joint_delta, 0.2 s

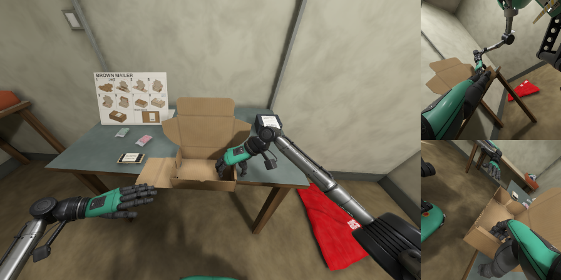R joints 46 30 -42 92 75 -80 -51, 482 -64 826, 0 0 -100, 0 100 0, 70, tips 15 4 125, 21 90 126, 4 90 125, -12 90 121, -27 89 109. L joints -17 28 24 106 105 -86 -86, 330 265 801, 17 -54 -82, -25 79 -57, 29, tips 56 -104 74, 26 -144 97, 4 -153 101, -18 -145 97, -40 -120 89. Torso joints 239. Base. Camera 145 4 1299, 75 4 -66, 4 -100 -1

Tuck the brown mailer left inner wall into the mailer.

R515484487482484496506500t500501500i500500500m500500500r500500500l499503499 L500500500500500500500501t500499500i500500500r500501501l500498497 B500500500
